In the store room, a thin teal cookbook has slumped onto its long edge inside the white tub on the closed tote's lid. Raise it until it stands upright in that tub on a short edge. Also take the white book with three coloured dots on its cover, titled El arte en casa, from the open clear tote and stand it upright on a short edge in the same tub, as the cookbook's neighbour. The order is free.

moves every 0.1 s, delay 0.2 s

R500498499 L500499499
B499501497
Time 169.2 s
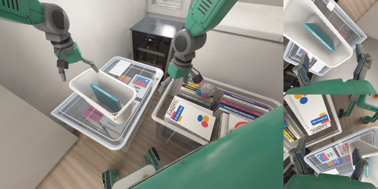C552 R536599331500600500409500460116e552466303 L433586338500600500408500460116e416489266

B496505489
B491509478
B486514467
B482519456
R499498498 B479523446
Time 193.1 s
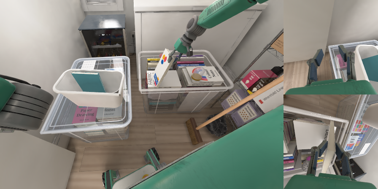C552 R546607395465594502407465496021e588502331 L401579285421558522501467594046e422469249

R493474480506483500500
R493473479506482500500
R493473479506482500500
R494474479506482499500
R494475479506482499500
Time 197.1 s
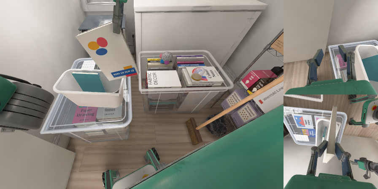C552 R475544352477597499495498400021e555467306 L402579285421558522502466594046e422469250

R452514501500500501500
R456521501
R459529501
R462532501
R469537501
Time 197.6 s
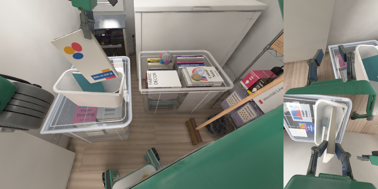C552 R449551354477597498495497400021e532479310 L402579285421558522501466594046e423469250

R477541501
R484545501
R488547501
R492545501
R496540501
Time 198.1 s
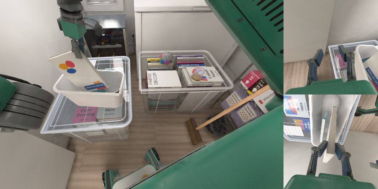C552 R433573354477597498495497400021e516496313 L402579285421558522501466594046e423469250

R500531500501500502500
R504524500501500503500
R513518500500500506500
R521514499500500509500e524496519
R528512499500500512500e534492522
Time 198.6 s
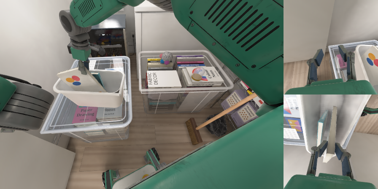C552 R430594354475597499495498400021e512507316 L402579285421558522501466594046e423469250

R531512498500500513500e538494523
R531514497500500512500e536500522
R528514497500500509500e531505519
R521511498500500505500e521508514
R514507499500500502500
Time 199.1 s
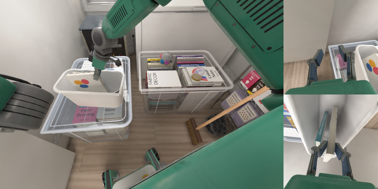C552 R443603354455589500496498400021e529503326 L402579285421558522502466594046e423469250

R507503499
R503500499500500499500
hold
hold
R501497499500500501500
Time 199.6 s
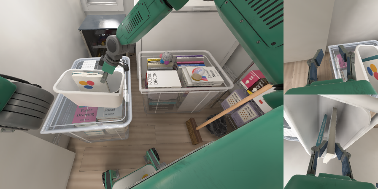C552 R449607354449586500496498400021e537504330 L402579285421558522501466594046e423469250

hold
hold
hold
R501497499
hold
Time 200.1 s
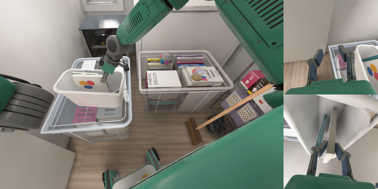C552 R449606354449586500496498400021e537504330 L402579285421558522501466594046e423469250

hold
hold
R501497499
hold
hold
hold
R500498499500500500516
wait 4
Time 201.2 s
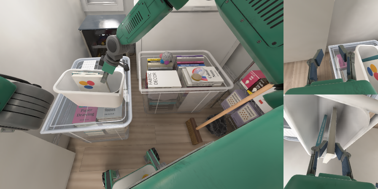C552 R449606354449586500496498400021e537504330 L402579285421558522501466594046e423469250

hold
hold
R503494499500500499500
R506487499
R511475500500500499500
R516465500
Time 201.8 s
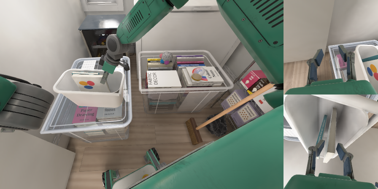C552 R450605354450586500496498400037e537503330 L402579285421558522501466594046e423469250

R520458500
R521457499
R520458499
R519460499
R515468499
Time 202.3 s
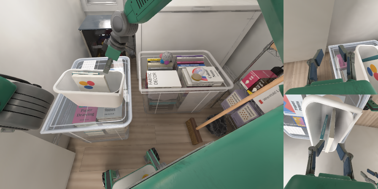C552 R459586354450587500496498400037e548490326 L402579285421558522501466594046e423469250

R510477499
R505488499
hold
hold
hold
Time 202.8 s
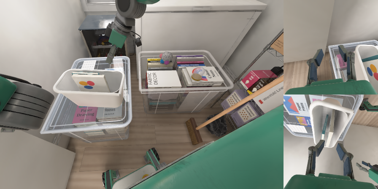C552 R465574354450587500496498400037e557482322 L402579286421558522502466594046e422469250

R500498499
R501498499
hold
R501499499
hold
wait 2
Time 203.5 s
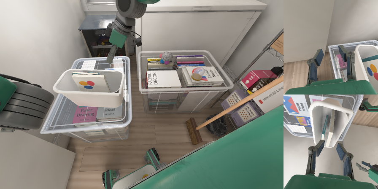C552 R465574354450587500496498400037e557482322 L402579285421558522502466594046e422469250

hold
hold
hold
hold
hold
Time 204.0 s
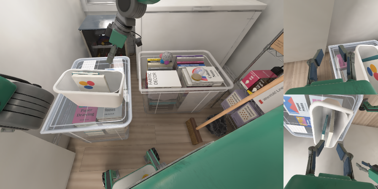C552 R465574354450587500496498400037e557482322 L402579285421558522501466594046e422469250

done
